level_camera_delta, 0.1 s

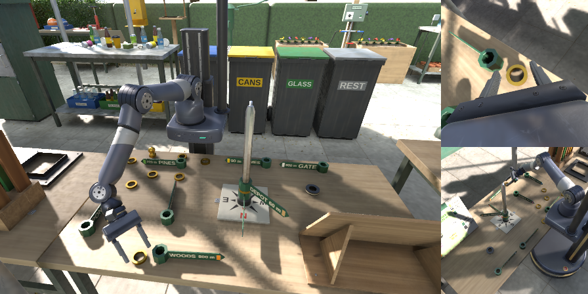R -271 697 469, 54 65 -54, -71 1 -70, 65. Base. Camera 729, 0 54 84, 100 0 0

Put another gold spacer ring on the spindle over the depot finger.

R500513500500501500500 B500500500
